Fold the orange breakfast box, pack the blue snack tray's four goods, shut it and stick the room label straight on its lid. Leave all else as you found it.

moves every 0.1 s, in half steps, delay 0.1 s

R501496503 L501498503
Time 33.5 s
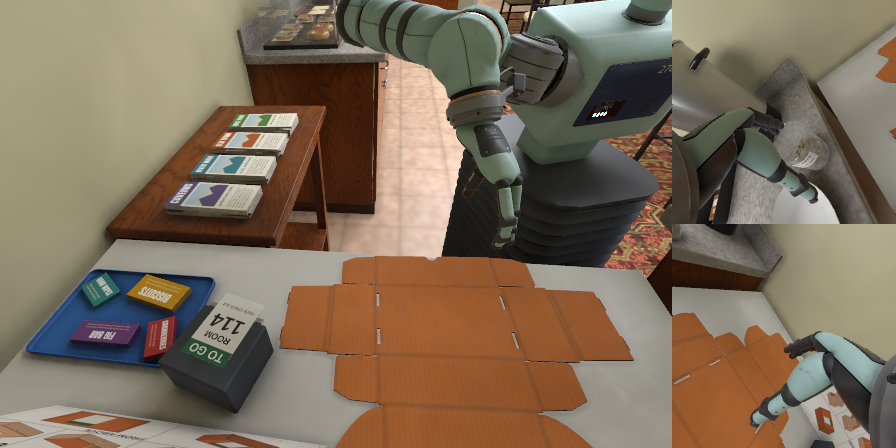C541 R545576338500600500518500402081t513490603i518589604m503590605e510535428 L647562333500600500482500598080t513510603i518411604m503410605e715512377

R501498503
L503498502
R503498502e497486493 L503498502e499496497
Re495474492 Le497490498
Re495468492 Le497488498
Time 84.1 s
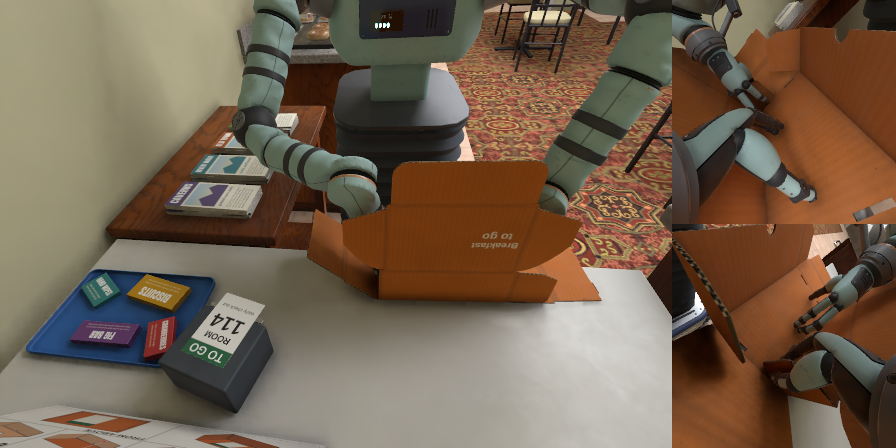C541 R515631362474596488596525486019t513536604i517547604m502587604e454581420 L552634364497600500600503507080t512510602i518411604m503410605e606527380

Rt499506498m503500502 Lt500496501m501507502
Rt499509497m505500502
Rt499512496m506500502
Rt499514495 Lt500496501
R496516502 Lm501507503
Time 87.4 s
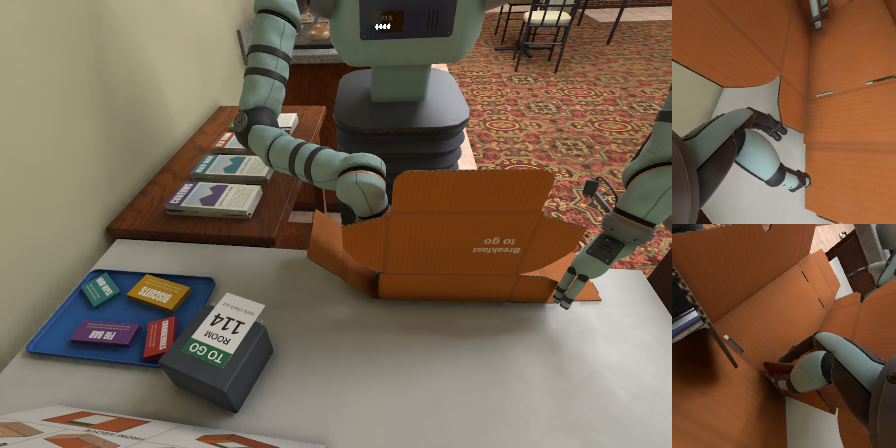C541 R516630362469594489594530485018t512535604i517546604m504585605e455580418 L592626346511599509581486557059t513497604i517424605m504425605e621514385

L495496562500520500500
L489498564502520501500
L473498556500516500500
L452498544500512500500
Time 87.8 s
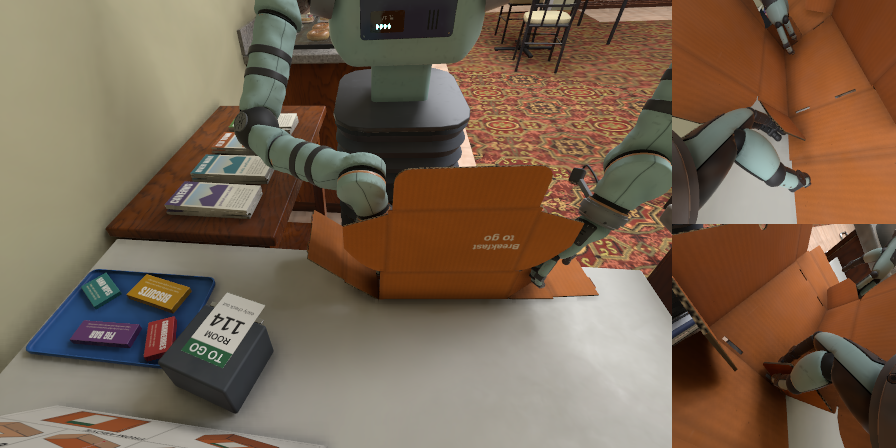C541 R516630362469594489594530485018t512535604i517546605m505585605e455580418 L589625358513599506588486545060t513497604i517424605m504425605e629514388

L440498529502508501500i501501501
L434498516
L448498508
L476498502m500498500
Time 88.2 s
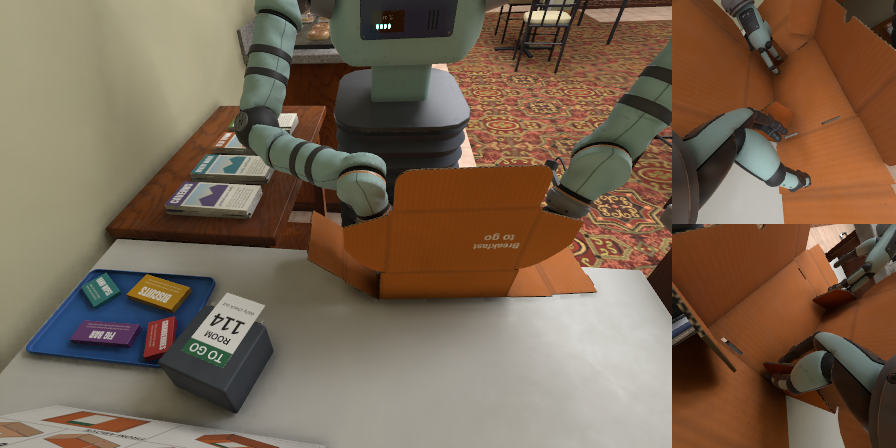C541 R516630362469594489594530485018t512535604i517546605m506585605e456580418 L577625364513599506590486541059t513497604i518425606m504426605e627517387

L510498499
L542498497i500499499m500498500
L555498491
L551498482500496500500
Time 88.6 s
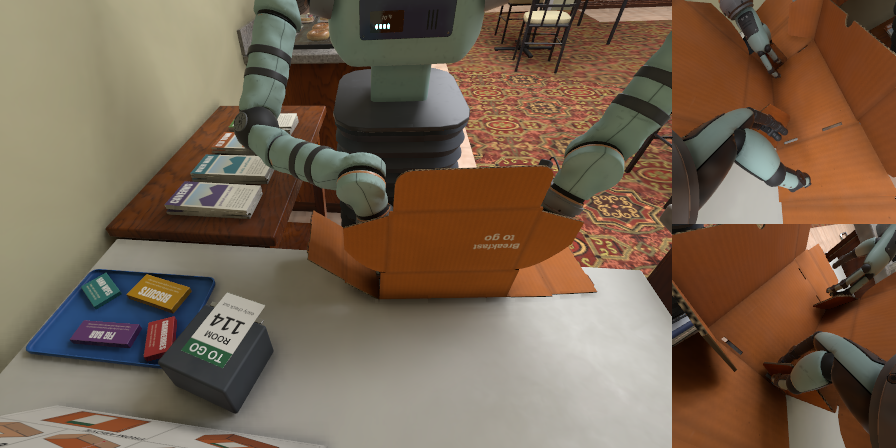C541 R516630362469594489594530485018t512535604i517546605m506585605e455580418 L581625363512599506590486541060t513497604i518425605m504424605e629515388

L540498492500488500500
L533496511500478500500
L534498540500472500500m500501500
L541500567500472500500
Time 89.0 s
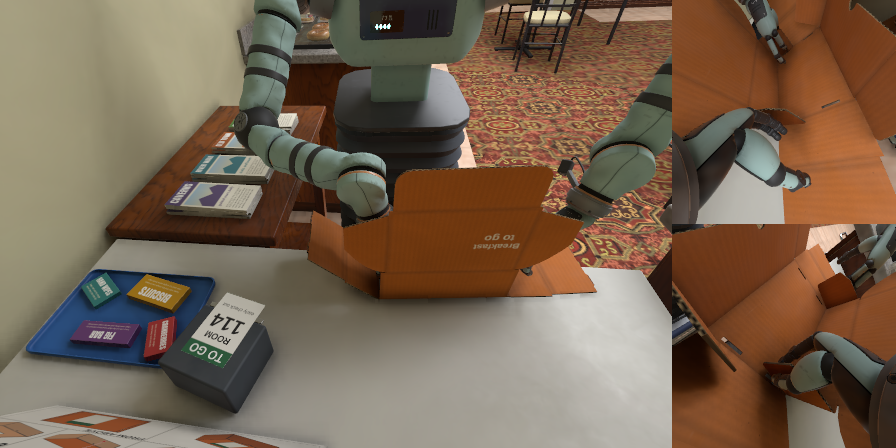C541 R516630362469594489594530485018t512535604i517546605m506585605e456580418 L590625364511599508585486551060t513497604i518424605m504424605e640517395

L547498580500474500500
L550498584500478500500
L535500561500486500500
L514500527
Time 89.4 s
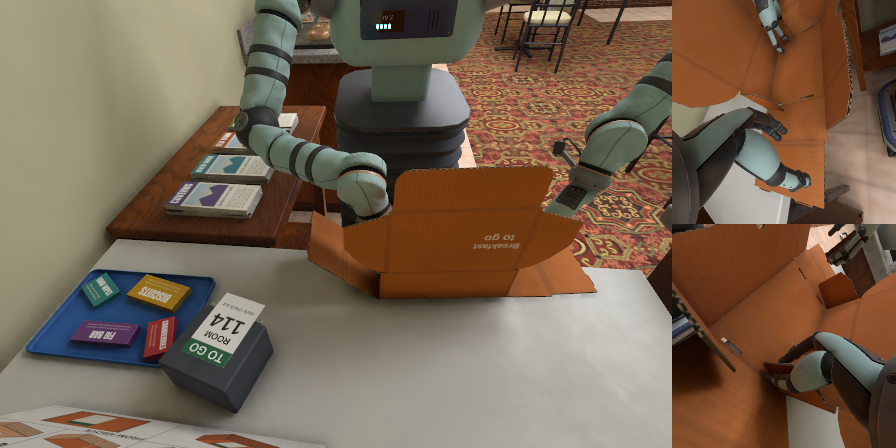C541 R516630362468594489594530485018t512535604i517546605m506585605e455580418 L601625381510599509574486566060t513497604i518424605m504425605e657523414

hold
L496498500500500500500
hold
hold
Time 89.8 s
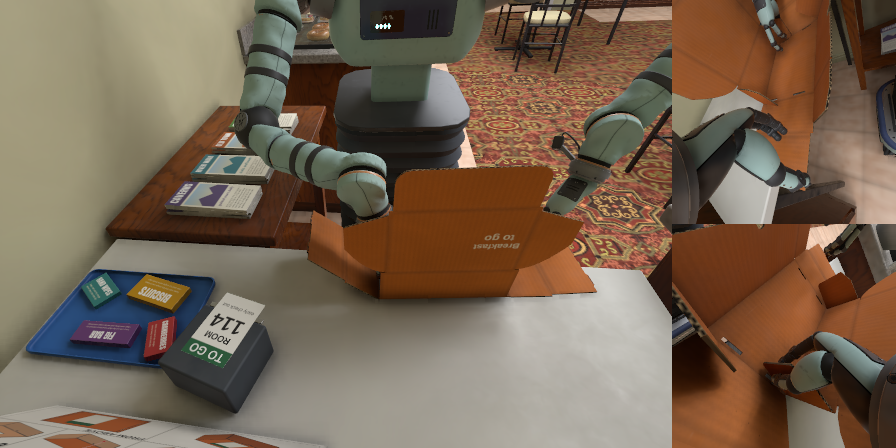C541 R516630362469594489594530485018t512535604i517546605m506585605e456580418 L601625382510599509573486567060t513497604i518424605m504425605e658524415

L500500528
L498504569500498500500
L497508594500496500500
L495508600500496500500
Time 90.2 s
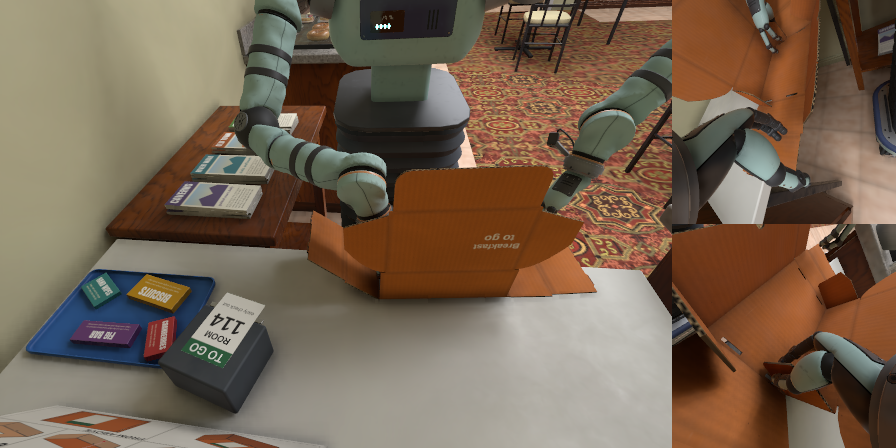C541 R516630362469594489594530485018t512535604i517546605m506585605e456580418 L601626392510599509573486567060t513497604i518424605m504425605e662527423

L491508593500496500500
L481508582500496500500e508526529
L462502552e500530504
L444496511e487536478
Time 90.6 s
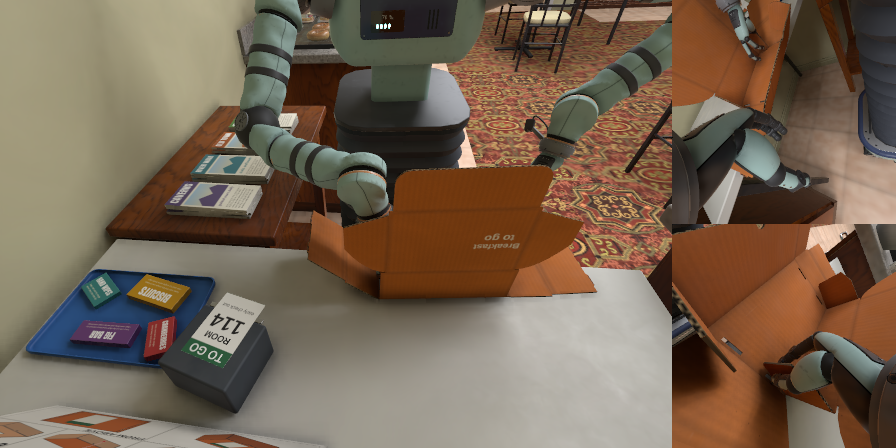C541 R516630362468594489594530485018t512535604i517546605m506585605e456580418 L598628411510599509571487570060t513497604i518424605m504425605e664533430

L460490478e484518469
L494484456499500502500e495484481
L512482446
L510482441498500503500
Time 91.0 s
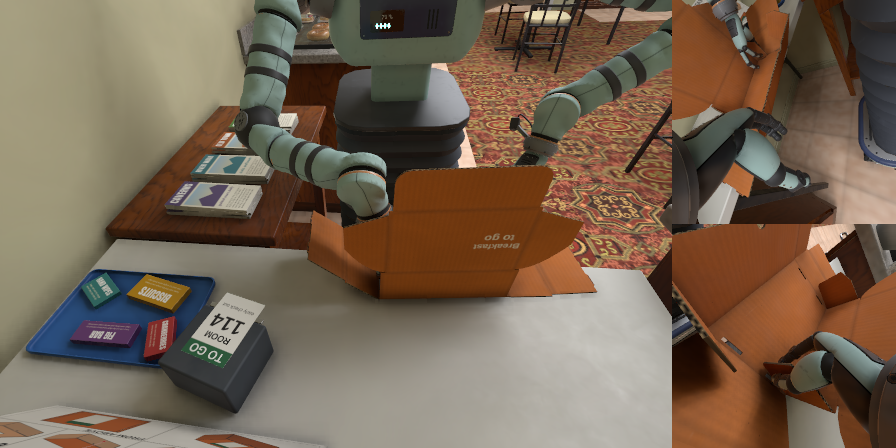C541 R516630362469594489594530485018t512535604i517546605m506585605e456580418 L593626406509599509571487570060t513497604i518424605m504425605e662532425

L501482440495500504500
L489480442495500504500m499499500
L473482448495502504500
L460486457495504504500
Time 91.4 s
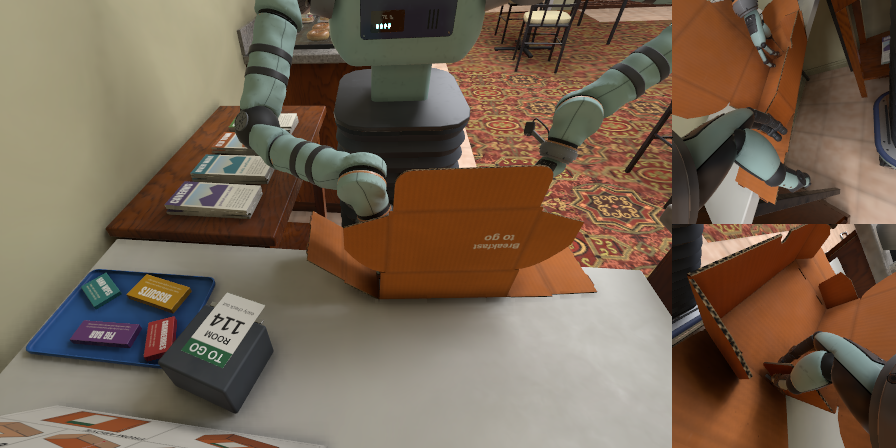C541 R516630362468594489594530485018t512535604i517546605m506585605e456580418 L592622393506600506571492570059t513497604i518424605m503425605e660530420

L448490471497506505500m500498500
L442494484494508506500
L440502499494510506500
L440510510494510506500e474536473
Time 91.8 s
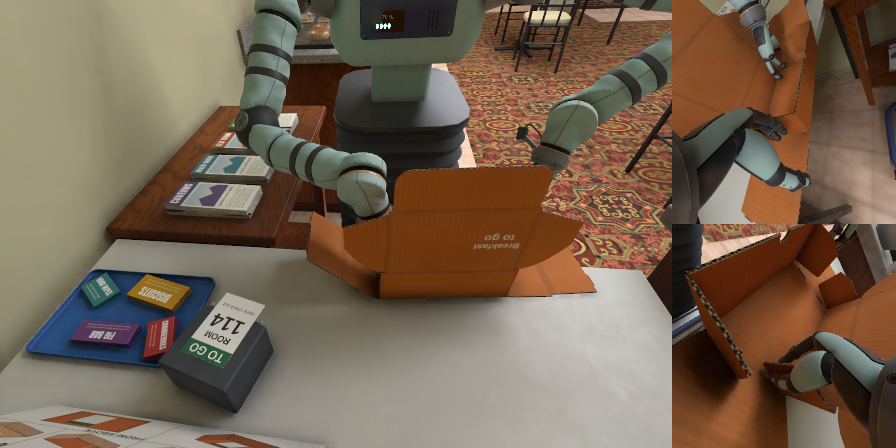C541 R516630362468594489594530485018t512535604i517546605m506585605e456580418 L581621387502600502575497566060t513497604i518425605m503424605e656535414

L456510511497508505500m500501500e480530483
L478504505499504502500i500499501e491516495
L508494498501498498500
L536486491502494497500
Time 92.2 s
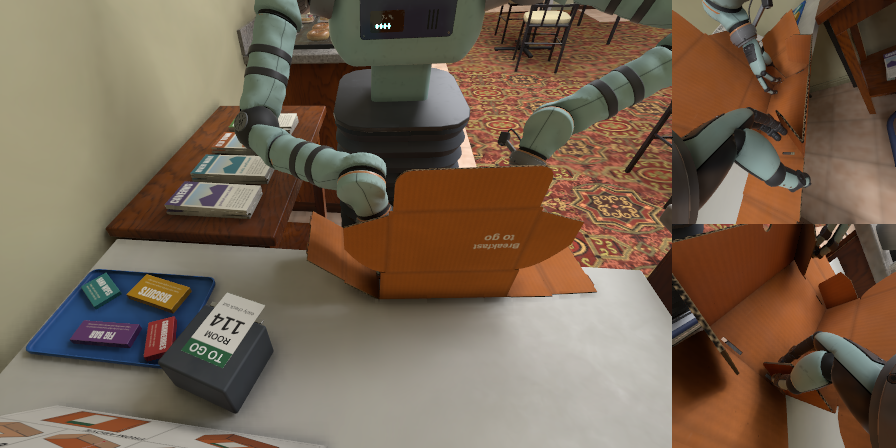C541 R516630362469594489594530485018t512535604i517546605m506585605e456580418 L574623389500600500578500563060t513497604i517424605m503424605e654538412

L549486492503492495500i501500500
L549492500505492496500
L545498504504490498500
L540504503498486499500
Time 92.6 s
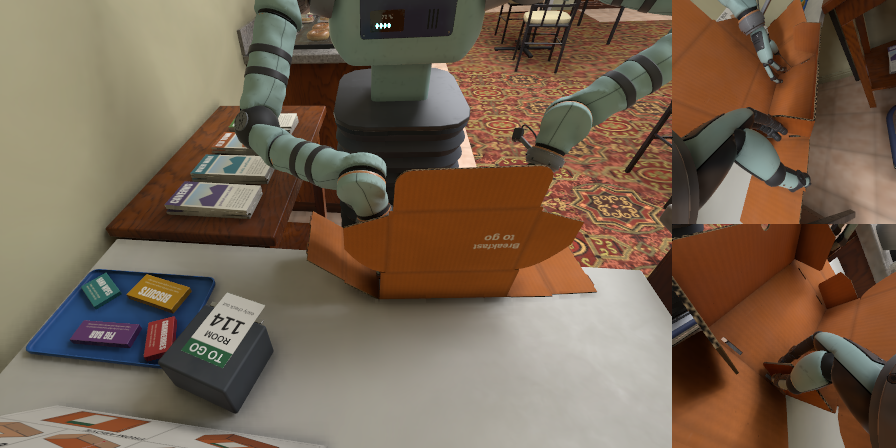C541 R516630362468594489594530485018t512535604i517546605m506585605e456580418 L584621388502600503574496567060t513497604i518424606m503424605e658532417

L528510496492482505500
L514516492487478511500
L509518496483476513500
L510516503480476514500
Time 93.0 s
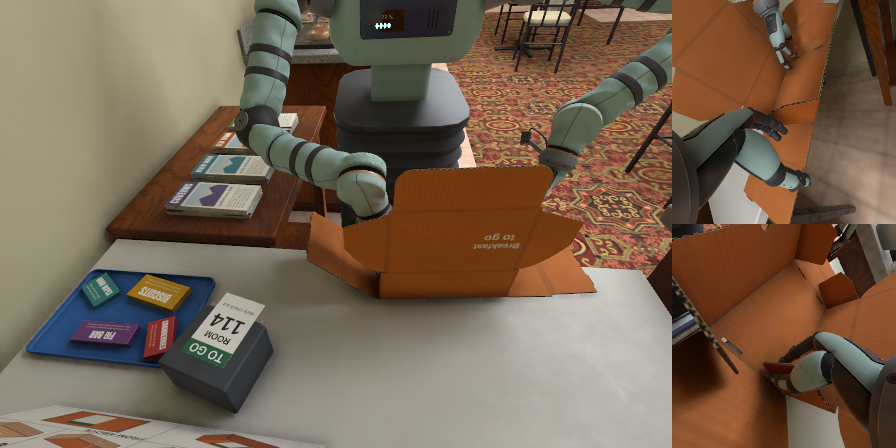C541 R516630362469594489594530485018t512535604i517546605m506585605e456580418 L589624387497600496563505578060t513497604i518424606m503425605e662538426

L512514512477476514500
L514512520477476514500e510544565
L515512525476478513500
L516512528477478512500
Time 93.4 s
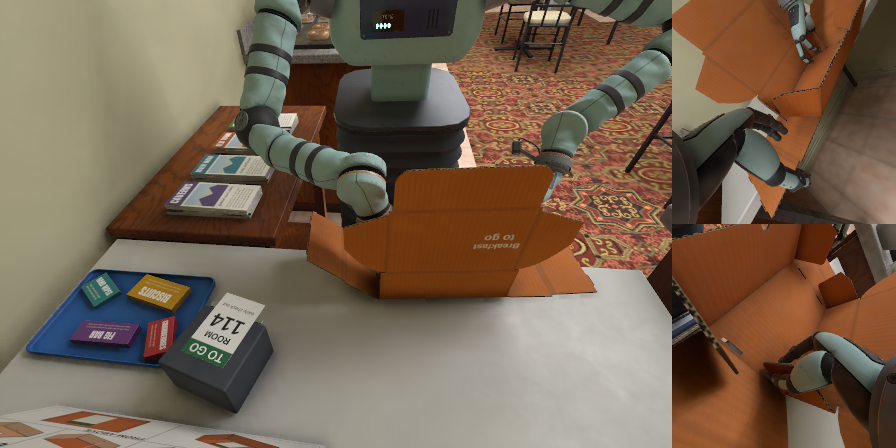C541 R516630362468594489594530485018t512535604i517546605m506585605e456580418 L592627389489597479547523585060t513497604i518424606m503425605e664548440

L513508522483484508500
L504502509492492505500
L500498500497498501500
hold
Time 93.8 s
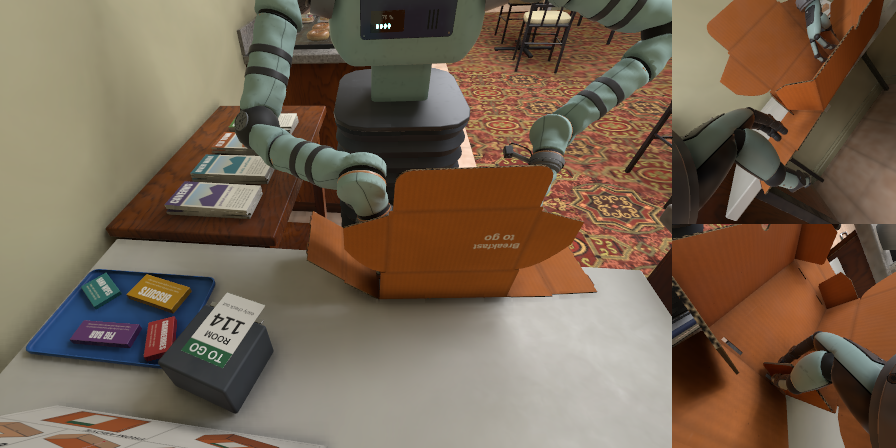C541 R516630362468594489594530485018t512535604i517546605m506585605e456580418 L594629393486594469537534586060t513497604i518424606m503425605e665551447

hold
L495510511491498504500
L493526526479494508500
L491544534472492511500
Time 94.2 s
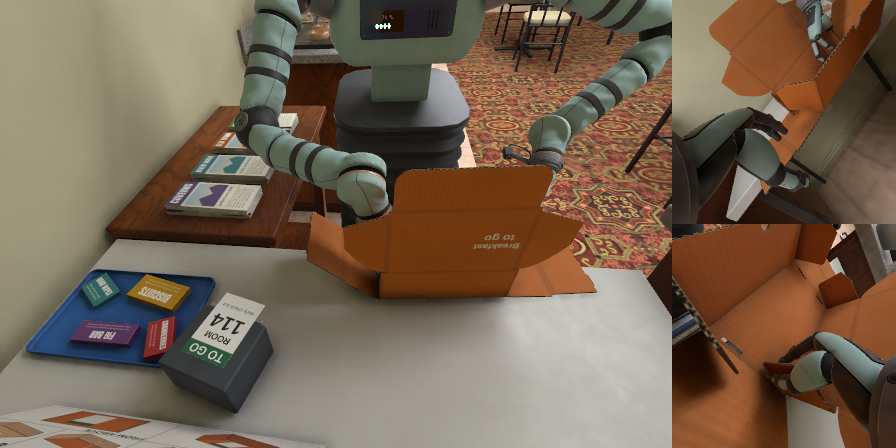C541 R516630362469594489594530485018t512535604i517546605m506585605e456580418 L594631394485592464535539585060t513497604i518424606m503425605e663556452

L490562529472494511500e464574548
L486578515479498508500e454574526
L485590502485500505500e446574507
L486570480492500502500
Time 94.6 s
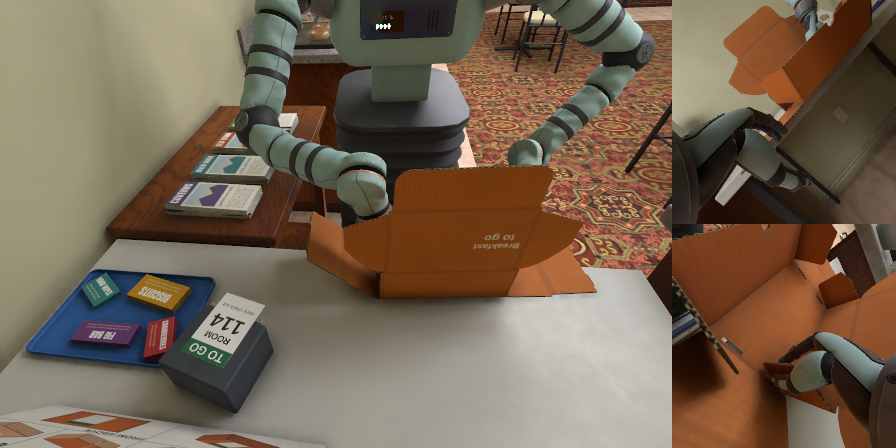C541 R516630362468594489594530485018t512535604i517546605m505585605e456580418 L592646398480582447529557577060t513497604i518424606m503425605e653573459

L492532455497500501500
L503496453
L513468468
L515448483501504498500
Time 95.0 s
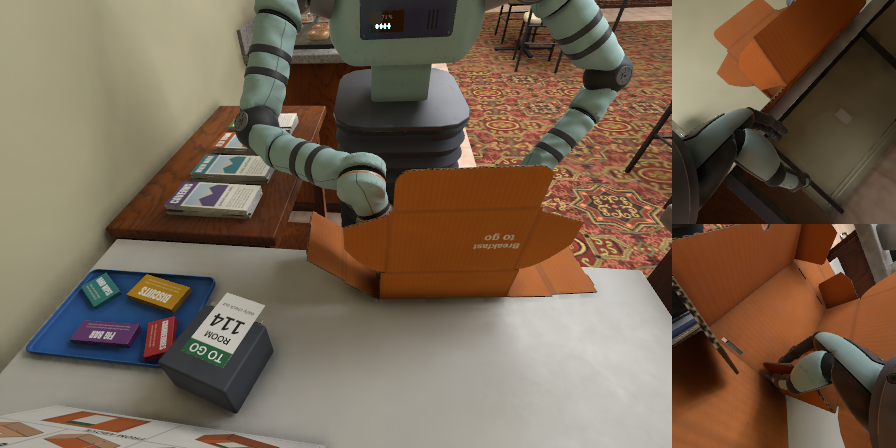C541 R516630362469594489594530485018t512535604i517546605m506585605e456580418 L591651390479581445529559575060t513497604i518424606m503425605e652574455

L513438494500508500500m500499500
L503436495500510500500
L491436492500510500500e527456486
L482440491501506503500e519466484
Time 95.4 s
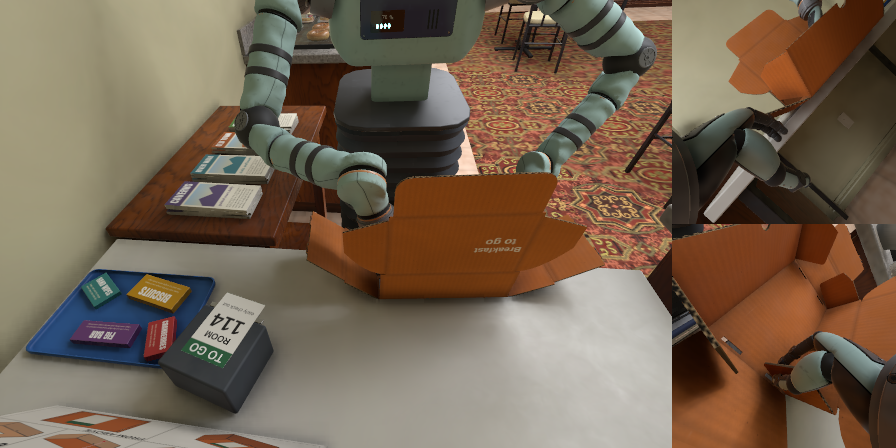C541 R516630362468594489594530485018t511535604i517546604m506585606e456580418 L593638389476581447533559574059t513497604i518424606m503425605e659564453

L476448490504502505500i499500499
R493518503 L473460491510496511500
L474470493516488519500i499498499
L474476496521484522500
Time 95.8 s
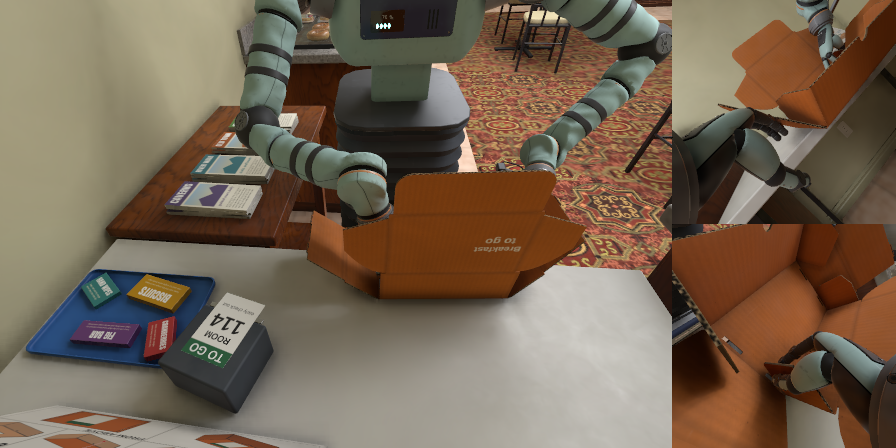C541 R516630362468594489594530485018t511535604i517546605m505585606e456580418 L588628387471582451529557577059t513497604i517426605m503424605e660562452

L475478499521484522500
R493518503503496507500 L475480499520482521500i501498500
R495518501503490507500 L478484498518480520500
R495518501503490507500 L479486499514476516500
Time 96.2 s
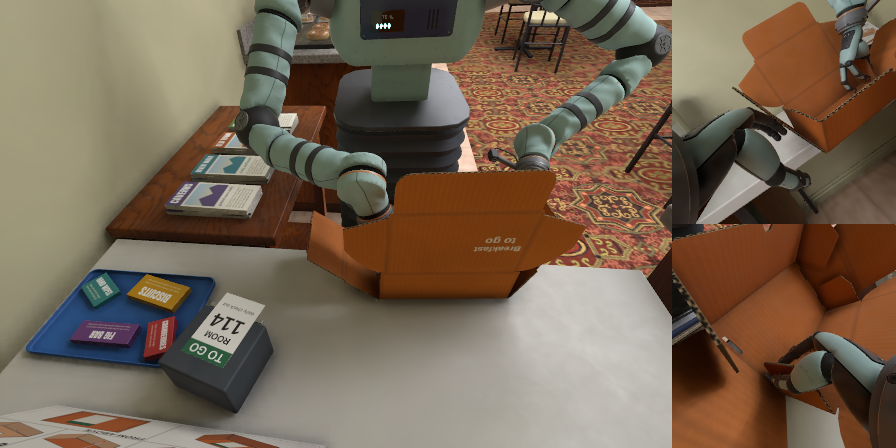C541 R516630362469594488595530486018t511535604i517546605m505585606e456580418 L583624387463584459508546588060t513497604i517424605m503424605e659564452

R495518501 L480490502505470510500e475540518
L481494505500466504500e465552528
L484498504498464503500e458558535
L485498502498464503500
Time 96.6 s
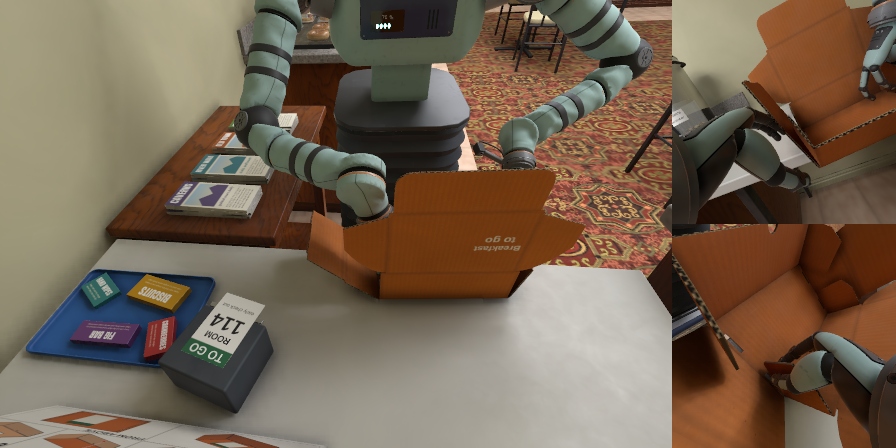C541 R516630362469594487595529489018t512535604i517546605m504584606e456580418 L579623388467583455484543589060t513497604i517423605m503424605e652574458

L485498502498464503500i501500501
L483498501496464502500i501501501
L484498500495464501500
L485494493495470504500i501502500
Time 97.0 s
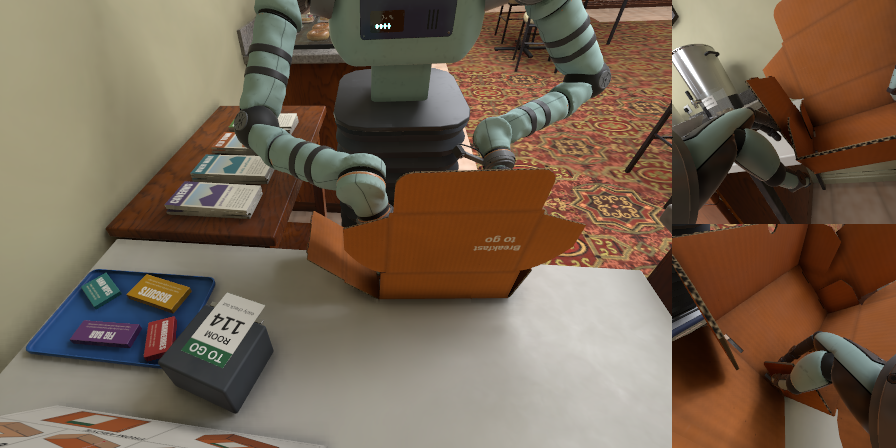C541 R516630362469594487595529489018t512535604i517546605m504584606e456580418 L576623388477581446459543581061t513497604i518423606m503424605e639586467

L486488484499480509500e458526507
L491480473503490514500i501501500e484512488
L492472463508502517500e506500471
L494476468508508514500
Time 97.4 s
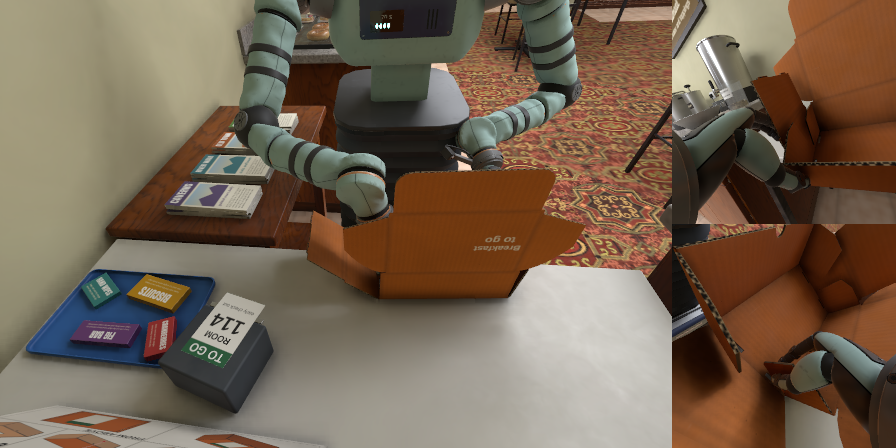C541 R516630362469594487595529489018t512535604i517546605m504585606e456580418 L574620384477580444446538575061t511498604i518425606m503424605e634589465

L498488485t502498500
L499494495t503497501i500500499
hold
Lt504495501
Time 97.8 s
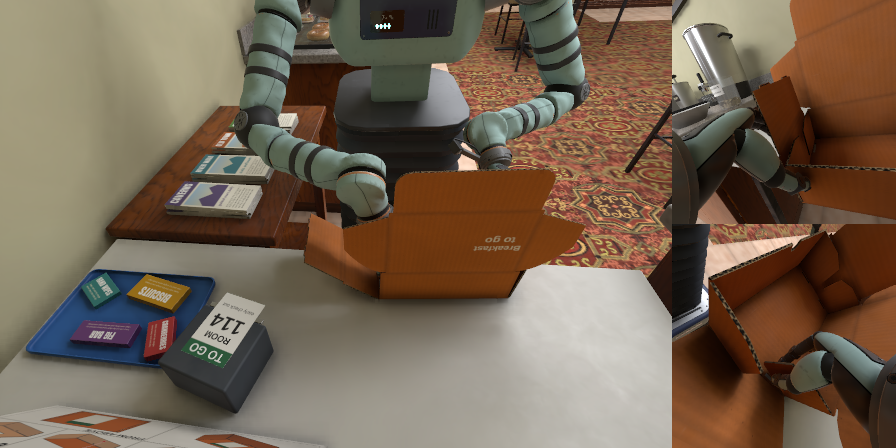C541 R516630362469594487595529489018t512535604i517546605m504585606e456580418 L573618381472580447447534578063t511500604i518424605m503424605e635589464

L497496498491502495500
L496492500478504489500t504495500
L493492500474508484500t504495500i500501501
L492492502476512481500
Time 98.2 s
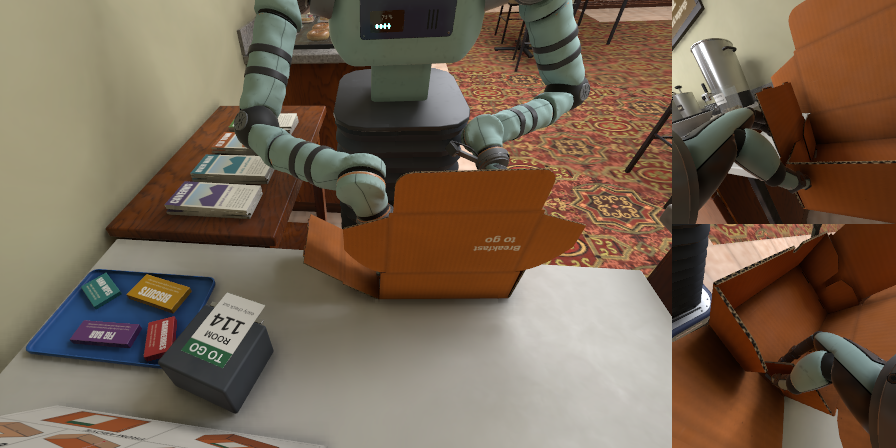C541 R516630362469594487595529489018t512535604i517546605m504585606e456580418 L573616381476575438452547575061t512498604i518424605m503424605e636588464

L491492499481516477500t504495500
L489494498487520476500
L489496495496524476500e529478464
L488496493503528480500t502495501e537470455
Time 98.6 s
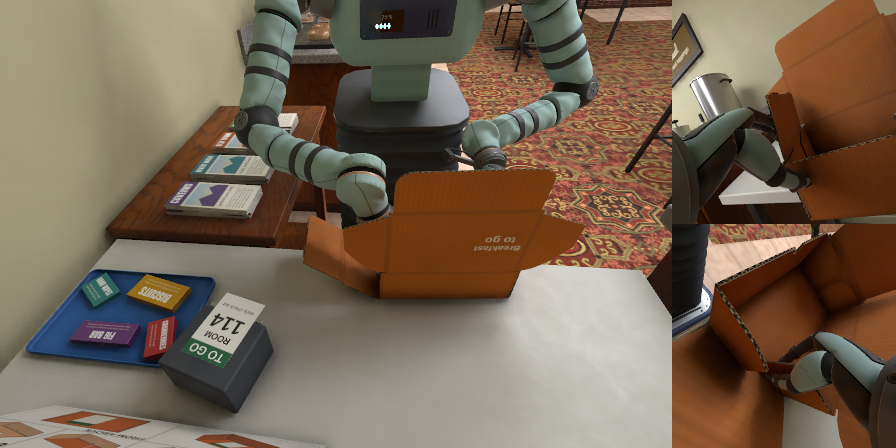C541 R516630362469594487595530489018t512535604i517546605m504585606e456580418 L571615382479572434473561575060t514497604i517424606m503424605e640585459

L489498491509530482500
L487500490513528482500
L486500489518526483500t500496500
L486502489523524481500
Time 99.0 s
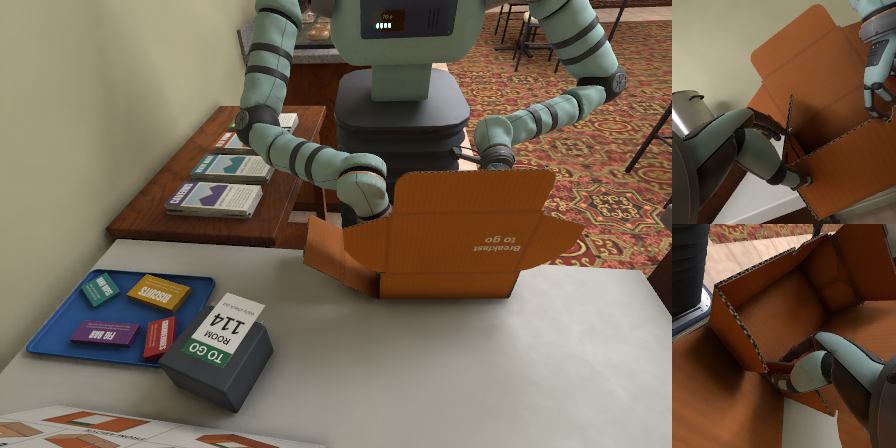C541 R516630362469594487595530489018t512535604i517546605m504584606e456580418 L569615381477580445497556583060t514497605i516424605m503424605e647579450

L486504489524520480500t499496500i503501500
L486506489525518478500i503502500
L487506490526516476500e500482442
L489508491526512476500e495484443
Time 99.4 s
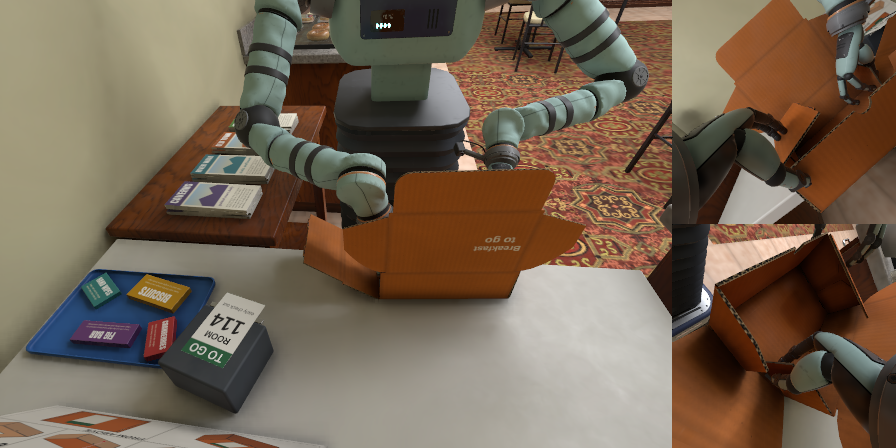C541 R516630362469594487595530489018t512535604i517546605m504584606e456580418 L567617380484592463516539591061t513497604i519424605m503423605e648574439

L494508494520516479500m501501500
L498508499511524486500i499500500m501502501
L505508503503530490500
L511508505498534496500t499496500i499499500m501503501
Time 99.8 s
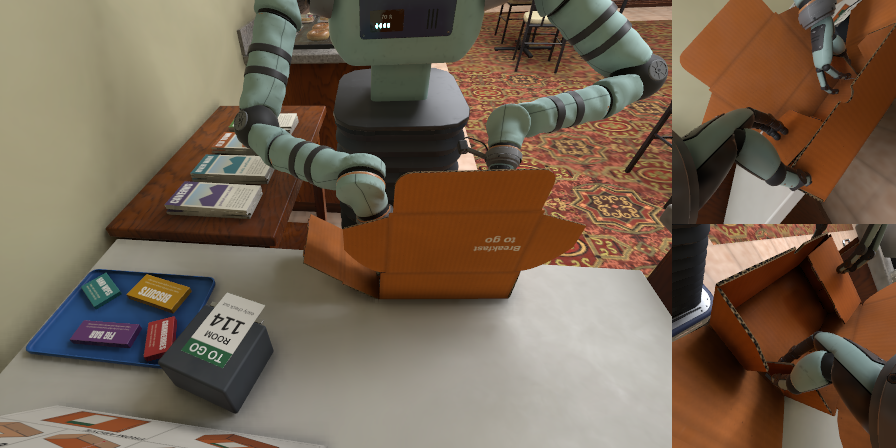C541 R516630362469594487595529489018t512535604i517546605m504585606e456580418 L567618380491596472535529589059t514496605i519425605m503422605e650568431

R495518501505498508500 L513508506497536498500t498497500i499499500
L512508507497536498500t498498500m500505500
L513508506494536499500t498499500m500505500
L513506506493536500500t498501500m500506500
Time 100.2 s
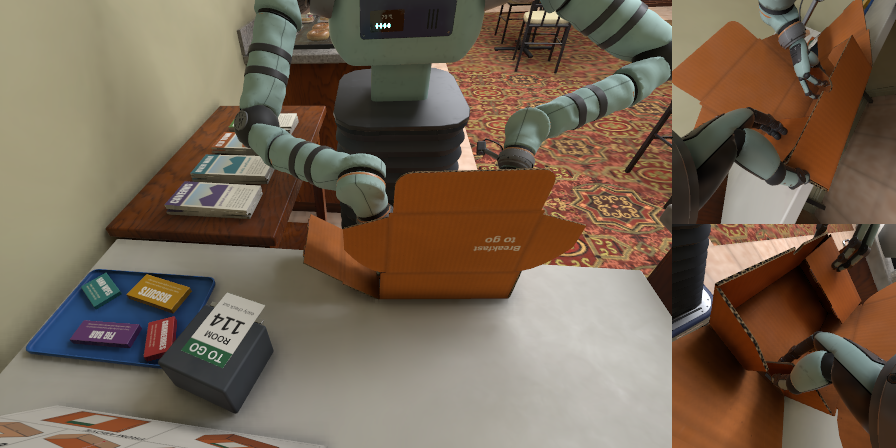C541 R516630362469594488595529489018t512535604i517546605m504585606e456580418 L569619381484594470557533575058t513494605i518424605m504422605e656559431

L512506507495536501500t500503500
L511506505495534501500m500506500
L510504492496526500500
L506502475497514493500m500506500
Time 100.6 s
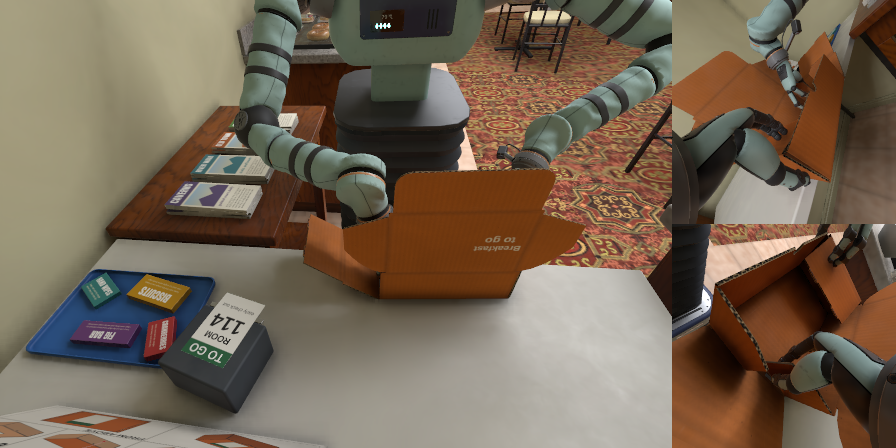C541 R516630362469594487595529489018t512535604i517546605m504585606e456580418 L571620382476592470573538557059t513496605i518424605m504424605e659553431

L503502472498506492500t500501500e494484468
Le496488479
L501502494
Lm499503500
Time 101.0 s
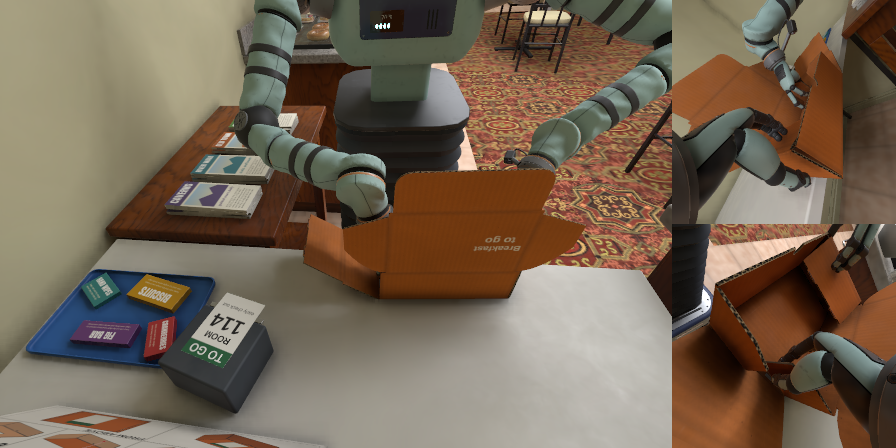C541 R516630362469594487595529489018t512535604i517546605m504585606e456580418 L571620378478592469576536554059t513497605i518424605m504426605e658551427

Li500501500
L499500490503500495500t500495500i500506500m499501500
L497498477505504489500t500489500i500512500m499500500
L496496472504506486500t500489500
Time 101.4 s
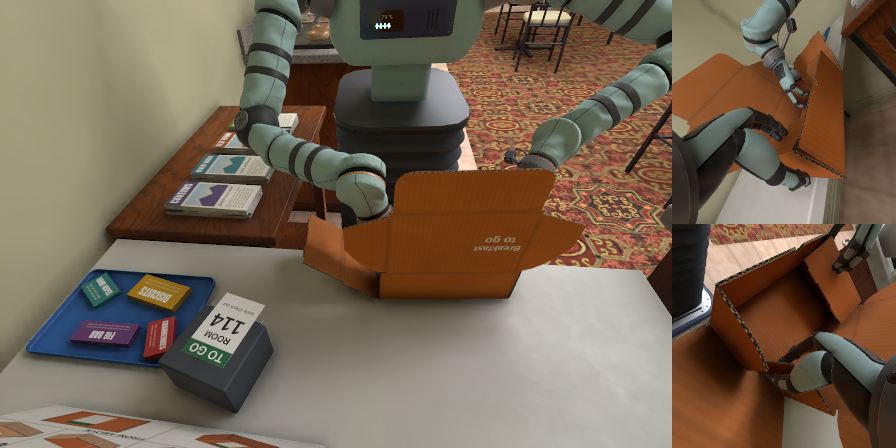C541 R516630362469594487595530489018t512535604i517546605m504585606e456580418 L571619376481594470578533553052t513493605i518430605m504426605e657549423

L495494469503508483500t500499500i500501500m500502500
L494494471503508483500t500501500i500499500m500503500
L494494471505508484500t500496500i499503500m500508500
L494496471503510483500i499505500
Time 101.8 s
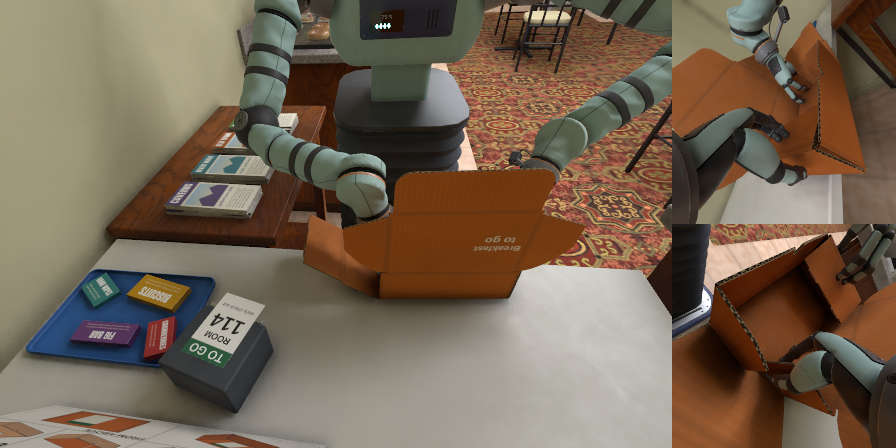C541 R516630362469594488595529489018t512535604i517546605m504585606e456580418 L570618370490596473585522548045t513488605i518432605m504429605e653541412

L494498471501512479500t501493499i500506499
L496504472498514476500t501492498i500508499m500506499
L497514475494518475500t500492498i500508499m500506499
L496520479493522477500t500492499m500506500
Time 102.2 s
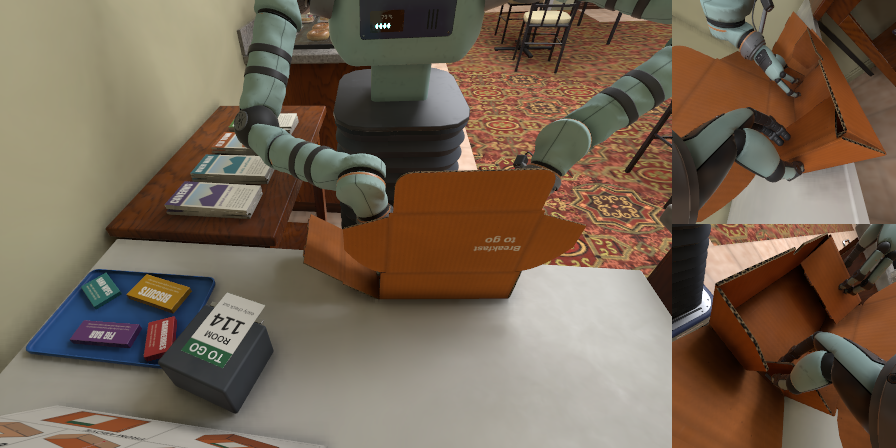C541 R516630362469594487595529489018t512535604i517546605m504585606e456580418 L570619365503596471592509538031t513481604i518439605m504437604e646534401

L497524482492524479500t500498500i500502500m500502500
L498528487493526484500
L499532490496528491500
L498532492497530493500t501501500i500499500m500499500
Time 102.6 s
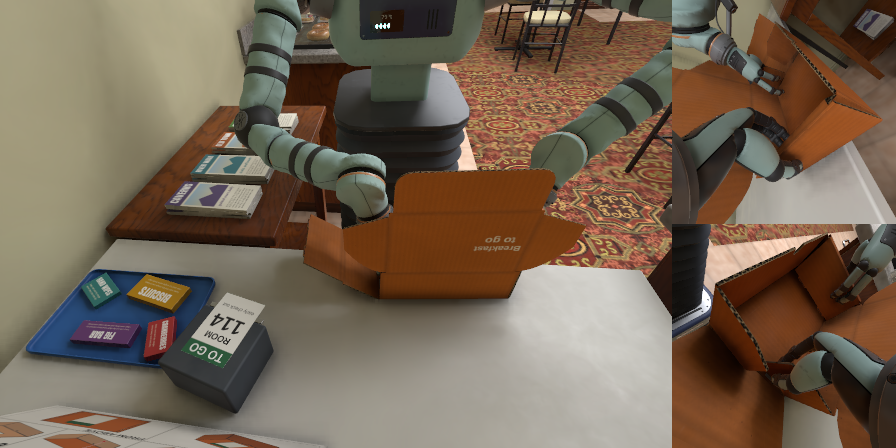C541 R516630362469594488595529489018t512535604i517546605m504585606e456580418 L570625362507594465598499518028t513480604i518440605m504439604e639533396

L498530492497530493500t501502500
L500522496498522496500t500503500i500499500
L501510498499510497500m500499501
L500504500t500502501i500499501
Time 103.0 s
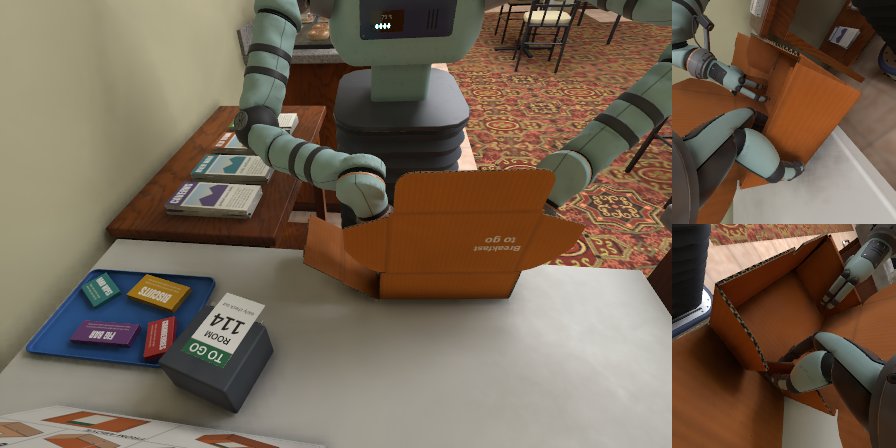C541 R516630362469594488595529489018t512535604i517546605m504584606e456580418 L570630360504593463600496502033t513483604i518438605m504438605e636533393

Lt500502501
hold
Lt500501500
Lt501494499i500505499m500502499
L500500500501500503500
L504500500500500504500t501493499i500506499m500503499
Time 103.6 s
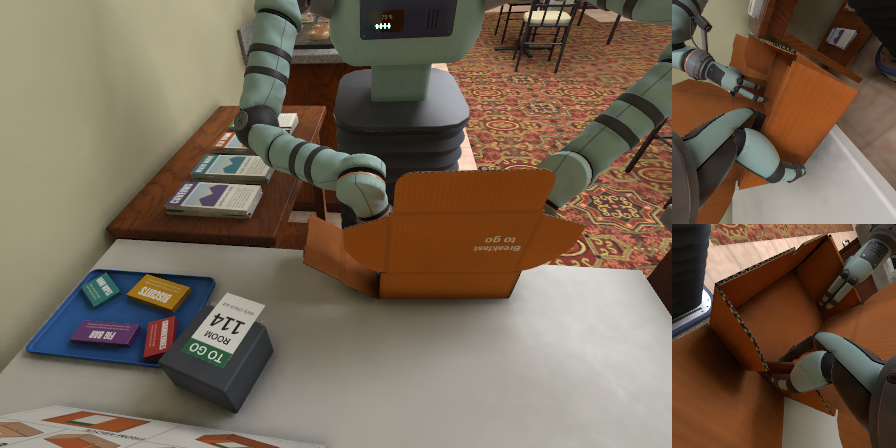C541 R516630362469594488595529489018t512535604i517546605m504584606e456580418 L570630360504593463600497501033t513483604i518437605m504438605e636533393

L507500500498500503500i500506499
L505498499498500503500t500497500i500507499m500503500
L504498500498500503500t500496499m500503500
L507498500498502503500t500495499i499508499m500504500
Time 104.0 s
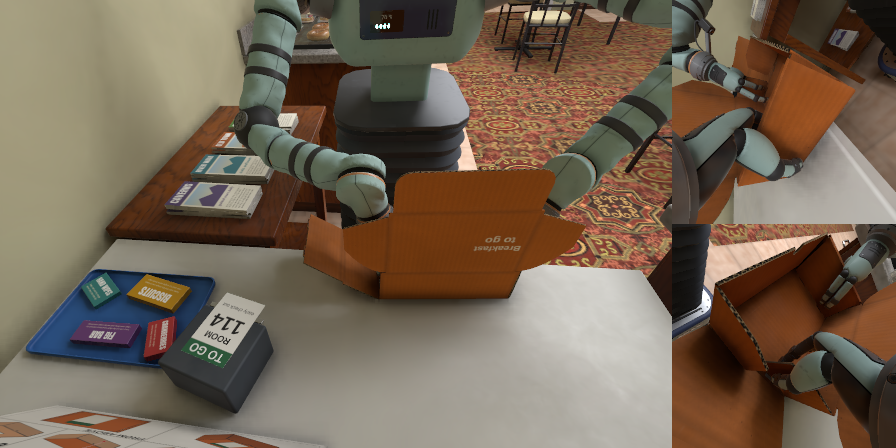C541 R516630362469594488595529490018t512535604i517546605m504585606e456580418 L570630360501592462600500501026t514478604i518439605m504439605e639535396

L509496501t500494499i499509499
L509496501497500501500t500494499i499510498m500505499
L507494500495500501500i500512497m500506498
L507492500495500501500t500495499i500513497m500507498
